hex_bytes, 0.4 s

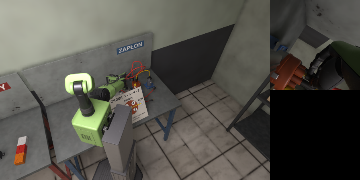R -41 1195 1212, 96 13 -26, 25 4 97, 6, tips 13 35 124, 26 54 124, 4 57 125, -10 43 56. Base. Camera 1348, -1 75 67, 100 1 0

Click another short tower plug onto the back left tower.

82F7EE7E97E38037F5FFF7FA7F481B80D82781D8057F47FF8008008007FF800803
